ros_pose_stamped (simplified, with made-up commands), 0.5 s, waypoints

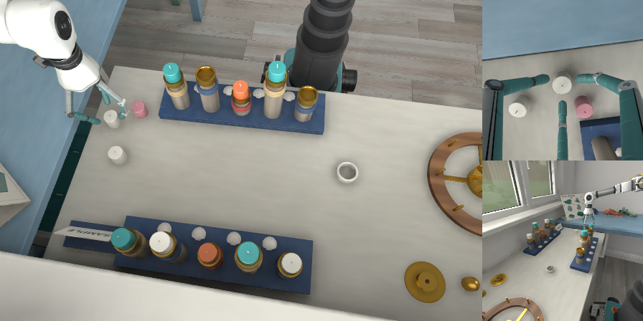R 429 -535 49, 0 0 -100, -79 62 0, 51, tips 0 -32 200, 28 16 199, -28 16 199. Base. Camera 812 -128 779, -38 -8 -92, -14 99 -3
pose: {position: {x: 0.4289, y: -0.5349, z: 0.0490}, orientation: {x: 0.437, y: -0.900, z: 0.002, w: 0.000}}
gripper: {position: 0.0512}
thumb: {thumb_x: 0.0000, thumb_y: -0.0317, thumb_z: 0.1996}
index: {index_x: 0.0278, index_y: 0.0164, index_z: 0.1991}
middle: {middle_x: -0.0277, middle_y: 0.0160, middle_z: 0.1992}
base: {forward: 0.0000, left: 0.0000, turn_left: 0.000}

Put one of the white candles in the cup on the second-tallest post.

pose: {position: {x: 0.4292, y: -0.5349, z: 0.0217}, orientation: {x: 0.439, y: -0.899, z: 0.002, w: 0.000}}
gripper: {position: 0.0186}
thumb: {thumb_x: 0.0000, thumb_y: -0.0180, thumb_z: 0.1987}
index: {index_x: 0.0155, index_y: 0.0092, index_z: 0.1977}
middle: {middle_x: -0.0146, middle_y: 0.0086, middle_z: 0.1979}
base: {forward: -0.0001, left: -0.0001, turn_left: 0.000}
